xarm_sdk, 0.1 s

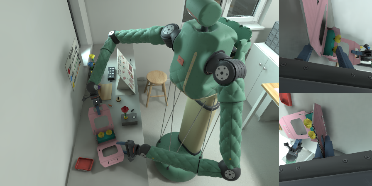R 687 -292 140, 9 53 -84, -14 -83 -54, 2. L 666 4 53, 60 -73 -33, -8 -46 88, 60. Base. Camera 883 675 1244, -36 -62 -69, -86 51 -1
right.set_servo_cartesian([686.7, -292.2, 140.3, -147.6, -0.1, -9.6])
right.set_gripper_position(12)
left.set_servo_cartesian([666.1, 3.9, 53.5, 110.7, -19.4, 32.2])
left.set_gripper_position(461)
base.move(0.0, 0.0, 0.0)

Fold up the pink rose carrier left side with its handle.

right.set_servo_cartesian([689.1, -277.4, 148.1, -153.7, -0.2, -9.6])
right.set_gripper_position(0)
left.set_servo_cartesian([666.2, 3.8, 53.4, 110.7, -19.5, 32.2])
